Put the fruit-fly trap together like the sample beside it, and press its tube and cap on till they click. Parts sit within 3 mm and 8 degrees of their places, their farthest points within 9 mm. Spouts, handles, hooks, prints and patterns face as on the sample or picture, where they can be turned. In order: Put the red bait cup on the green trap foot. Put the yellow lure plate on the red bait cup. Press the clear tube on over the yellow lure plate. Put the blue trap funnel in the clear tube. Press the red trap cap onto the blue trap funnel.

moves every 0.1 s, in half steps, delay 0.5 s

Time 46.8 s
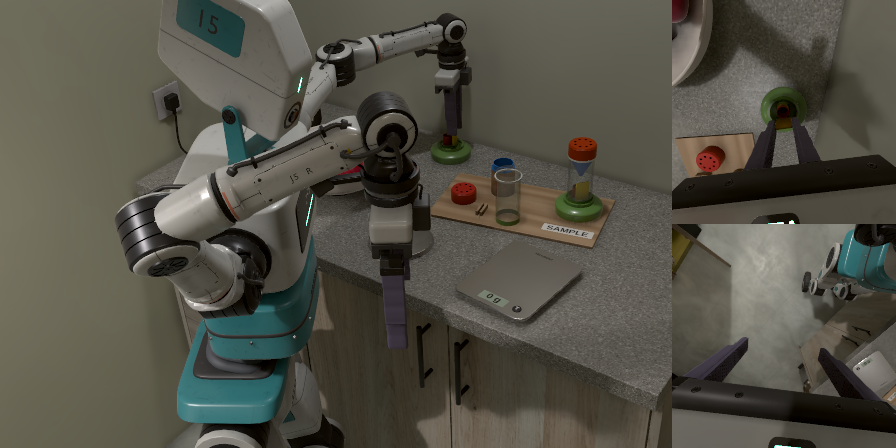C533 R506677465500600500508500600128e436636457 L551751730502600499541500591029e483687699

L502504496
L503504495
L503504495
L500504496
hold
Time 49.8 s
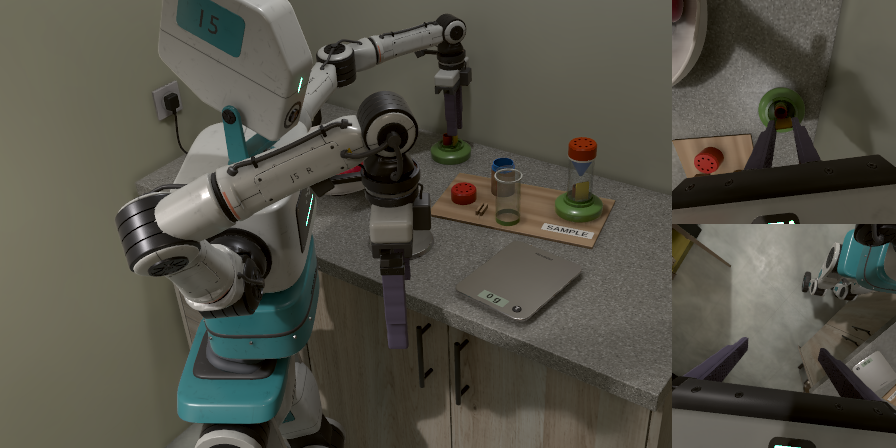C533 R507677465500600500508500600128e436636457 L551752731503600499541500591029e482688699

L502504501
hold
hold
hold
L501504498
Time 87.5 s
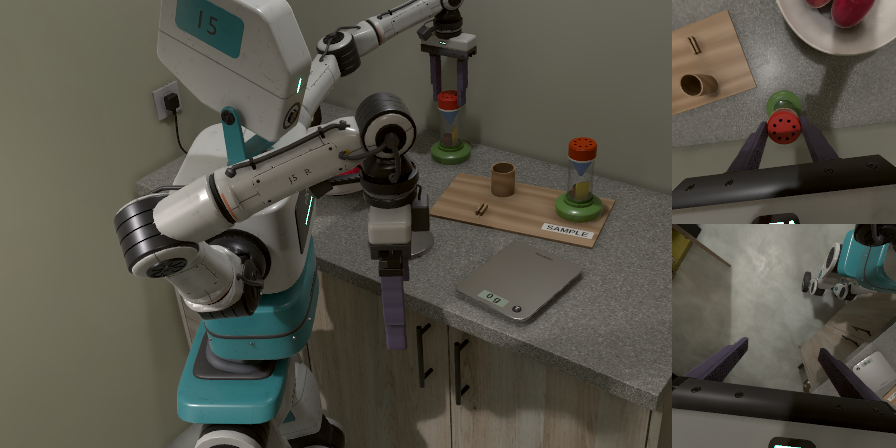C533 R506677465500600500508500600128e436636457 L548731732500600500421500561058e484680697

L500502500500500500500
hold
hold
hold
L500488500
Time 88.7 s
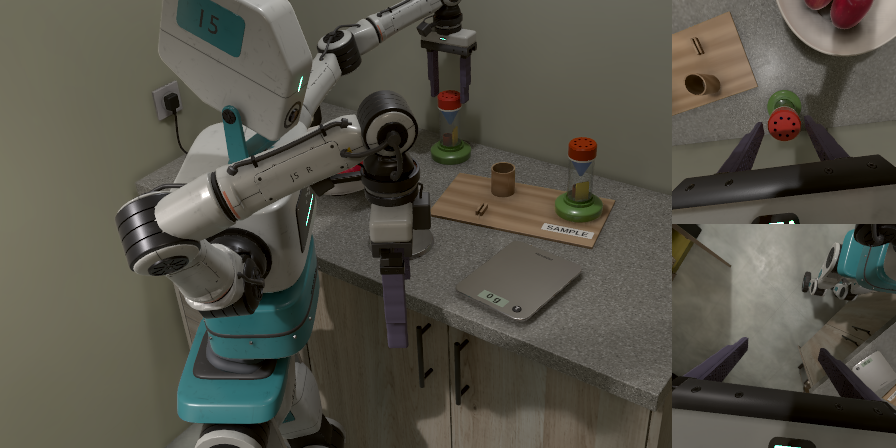C533 R507677465500600500508500600128e436636457 L549726731500600500421500561074e486678696

L503490431
L501502445
L500512467
L500514485
L503510495
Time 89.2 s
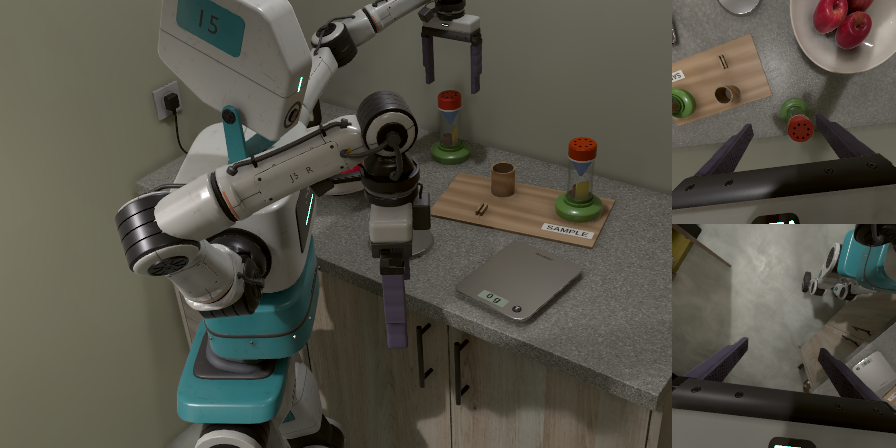C533 R507677465500600500508500600128e436636457 L549715715500600501421500561114e482675697

L501504498
hold
hold
hold
hold
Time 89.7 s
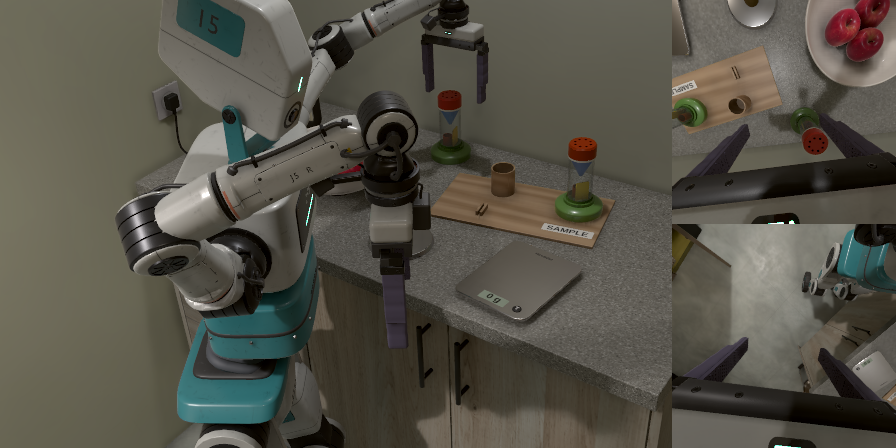C533 R507677465500600500508500600128e436636457 L550716707500600500421500561128e480677698

hold
hold
hold
hold
hold
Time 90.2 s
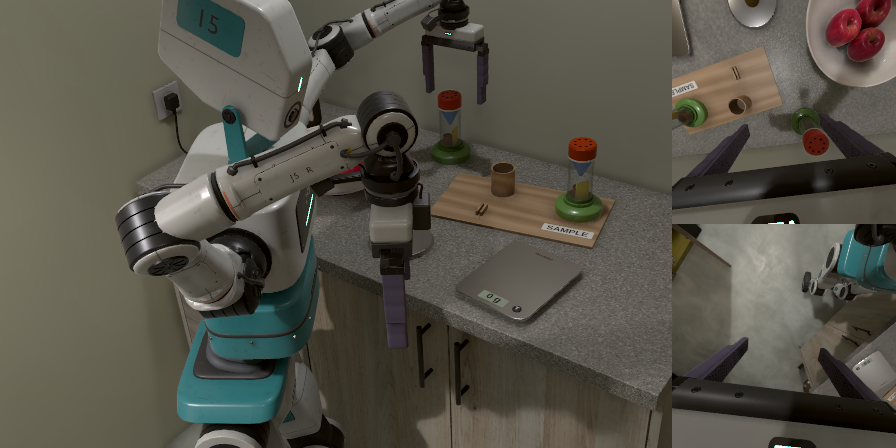C533 R507677465500600500508500600128e436636457 L550716707500600500421500561128e480677698

hold
hold
hold
hold
hold
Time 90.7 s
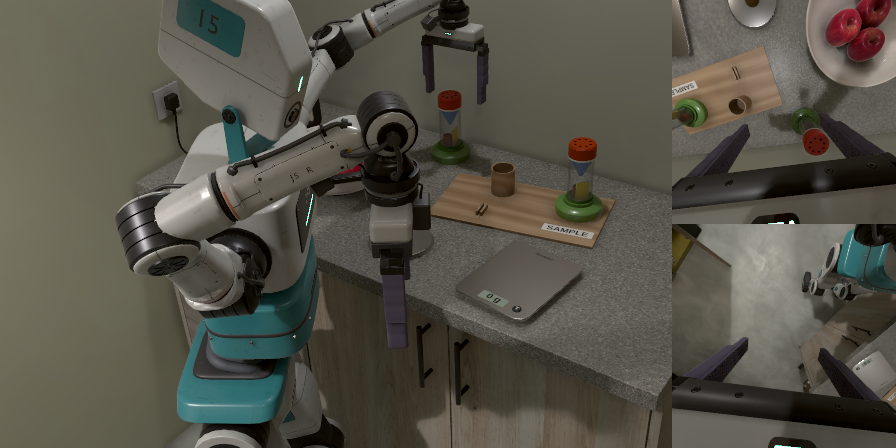C533 R507677465500600500508500600128e436636457 L550716707500600500421500561128e480677698

done
